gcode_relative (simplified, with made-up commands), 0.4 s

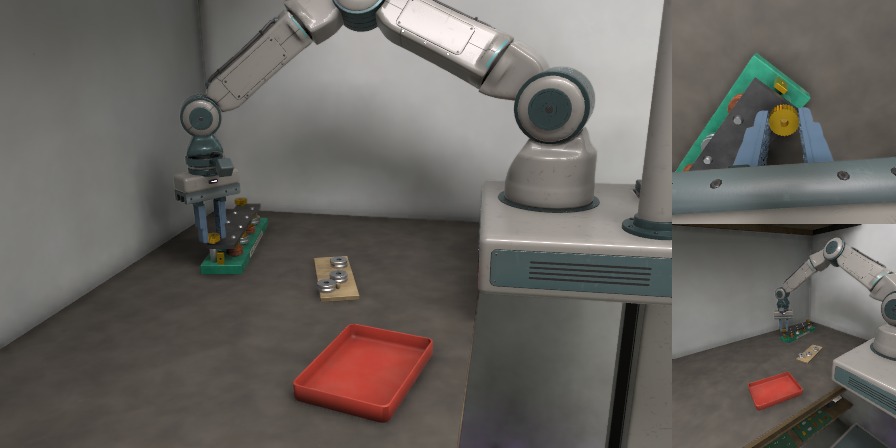R 665 51 875, 0 0 -100, 61 79 0, 26. Base. Camera 170 1090 1252, 23 -92 -31, -97 -23 -3

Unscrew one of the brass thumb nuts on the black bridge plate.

G91 G1 X0.0 Y0.0 Z0.0 A0.0 B0.1 C24.8 S0.0
